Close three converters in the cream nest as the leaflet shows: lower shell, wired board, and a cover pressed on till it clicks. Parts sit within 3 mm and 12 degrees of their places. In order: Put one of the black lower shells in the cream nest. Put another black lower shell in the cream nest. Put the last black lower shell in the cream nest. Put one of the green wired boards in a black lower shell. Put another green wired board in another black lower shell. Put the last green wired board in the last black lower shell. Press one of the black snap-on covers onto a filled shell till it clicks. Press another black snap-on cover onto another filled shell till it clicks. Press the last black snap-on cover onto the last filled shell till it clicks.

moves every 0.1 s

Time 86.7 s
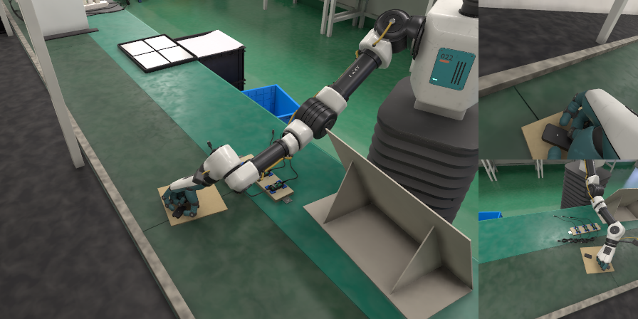C538 R457707440482593468409497542016t517525606i517568608m507544574r490540567l479539560e557654487

Rt500504500i500495500
Rt500503500i501495500
Ri501495500
Rt500502500i501495500
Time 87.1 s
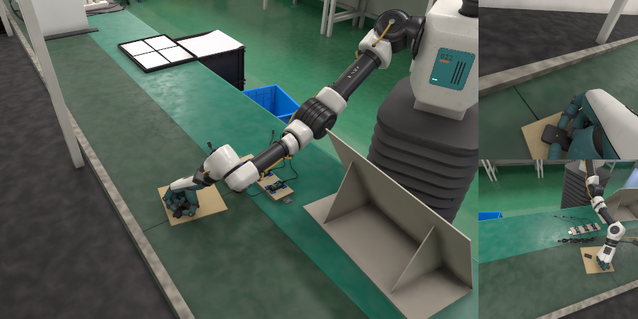C538 R456707441482593468409497542011t518528607i518563608m507544574r490540567l479539560e557654487

Rt500500499i500499499r500501499
Rt500502498i500498498m500500497r500500497l500500497
hold
R501497501t500504499i500495499m500500497r500500497
R502495501m500500497r500500497l501501498
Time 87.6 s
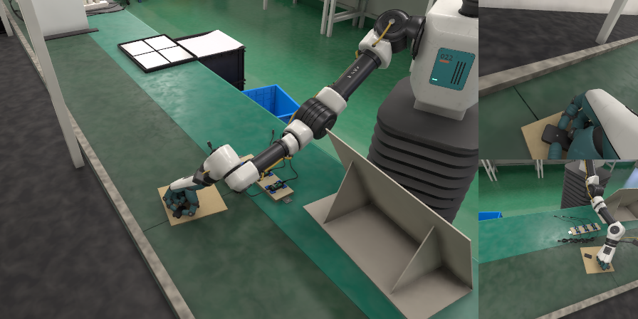C538 R456707441482593468409497542010t518528606i518563608m507544571r490540563l479539557e557654487

R502492501m500500497r500500497l501501498
R502489500m500500497r500500497l500501498
R503486503
R506483507500501500500i501495497m500500497r500501498l500500498
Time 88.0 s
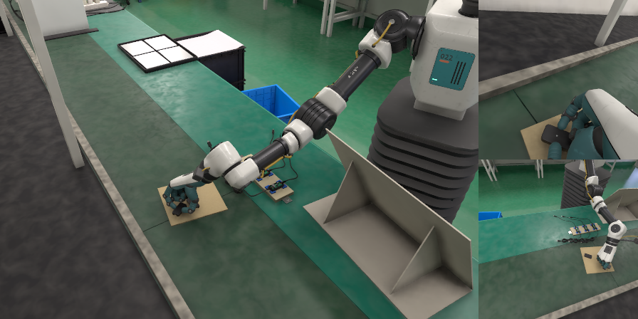C538 R457703441482593468409497542010t518529607i518563609m507544567r490540560l478541554e557655489

R512481514500503500500
R519479521500505500500
R525480529500507500500m500500499r500501499l500501499
R530479536500509500500
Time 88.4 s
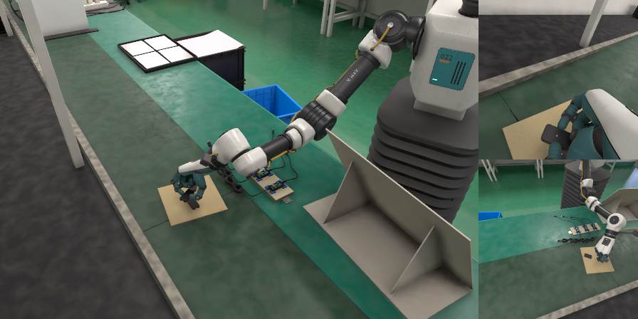C538 R463696449479593470412496548010t518529607i518563608m507544565r490541559l478541553e561664499

R534481539501510500500
R535484541501511500500r500501499
R535488541500511499500
R534492542500511499500
